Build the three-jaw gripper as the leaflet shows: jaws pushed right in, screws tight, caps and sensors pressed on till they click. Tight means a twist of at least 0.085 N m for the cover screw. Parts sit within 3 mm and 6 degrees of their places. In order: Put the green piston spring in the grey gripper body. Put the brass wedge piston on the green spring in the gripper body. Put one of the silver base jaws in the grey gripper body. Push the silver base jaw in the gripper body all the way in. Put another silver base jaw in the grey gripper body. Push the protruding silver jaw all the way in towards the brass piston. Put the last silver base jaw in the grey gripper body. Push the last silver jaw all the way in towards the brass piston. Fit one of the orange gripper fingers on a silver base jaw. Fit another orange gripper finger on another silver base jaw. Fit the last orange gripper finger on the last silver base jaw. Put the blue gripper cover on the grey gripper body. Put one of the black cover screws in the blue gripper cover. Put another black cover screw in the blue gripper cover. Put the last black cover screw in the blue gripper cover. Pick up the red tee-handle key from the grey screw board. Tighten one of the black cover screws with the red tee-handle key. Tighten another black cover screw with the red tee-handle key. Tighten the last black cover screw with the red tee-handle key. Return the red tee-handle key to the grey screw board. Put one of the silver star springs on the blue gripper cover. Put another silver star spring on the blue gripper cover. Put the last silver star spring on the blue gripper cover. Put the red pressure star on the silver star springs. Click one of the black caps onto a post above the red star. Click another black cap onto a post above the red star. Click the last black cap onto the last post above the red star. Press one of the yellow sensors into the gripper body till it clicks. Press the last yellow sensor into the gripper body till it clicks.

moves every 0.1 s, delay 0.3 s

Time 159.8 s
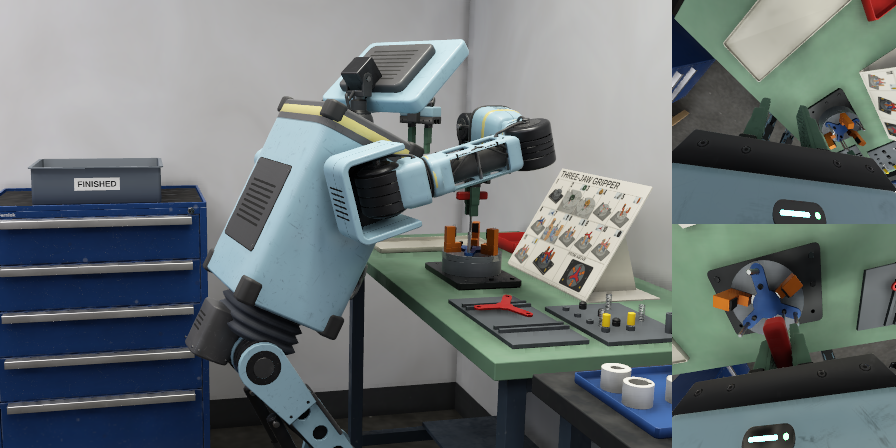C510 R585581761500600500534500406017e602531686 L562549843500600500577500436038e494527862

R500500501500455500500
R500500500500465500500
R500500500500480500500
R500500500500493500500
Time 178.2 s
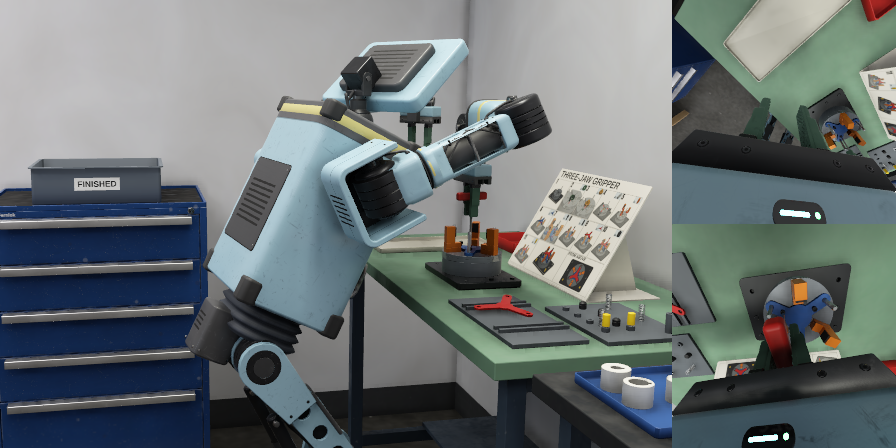C510 R585582761500600500458500591017e598519685 L562549843500600500577500436038e494527862

R500500499499445500500e503509501
R500500499500445500500
R500500499500446500500
R500500499500446500500
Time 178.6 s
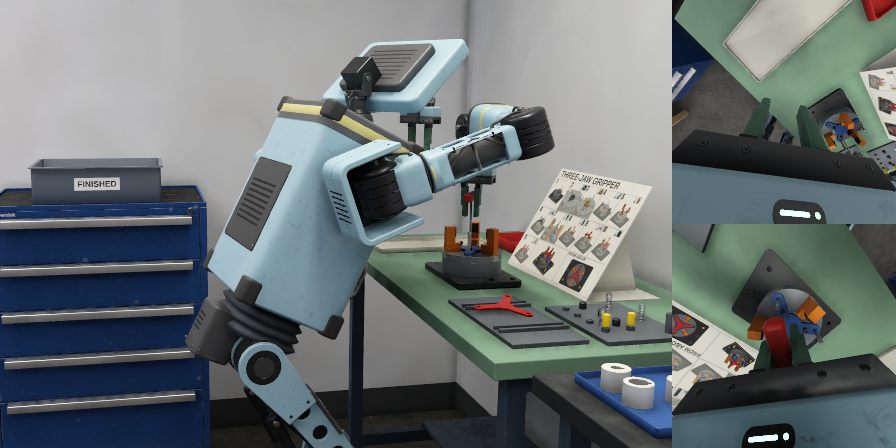C510 R585582761500600500402500521017e601526685 L562549843500600500577500436038e494527862

R500500499500445500500
R500500499500445500500e502507500
R501500500499445500500
R501500500499445500500
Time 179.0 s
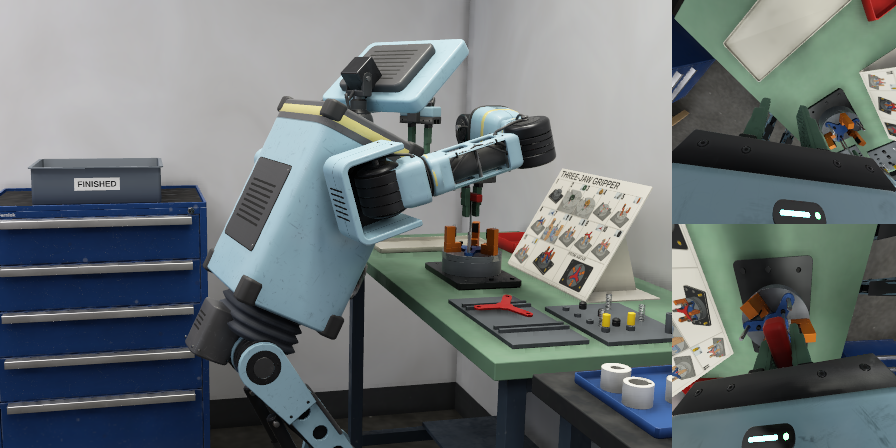C510 R585582761500600500412500452017e602529685 L562549843500600500577500436038e494527862

R500500500500446500500
R501500500500446500500
R501500500500446500500
R500500500500445500500e501506501
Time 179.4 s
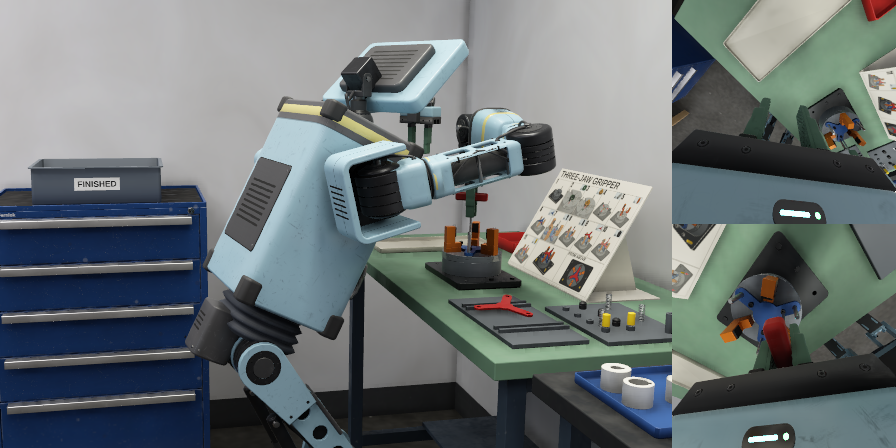C510 R585582761500600500476499403017e603533686 L562549843500600500577500436038e494527862

R501500500500445500500
R501500500500446500500
R500501501500447500500
R500500501500455499500
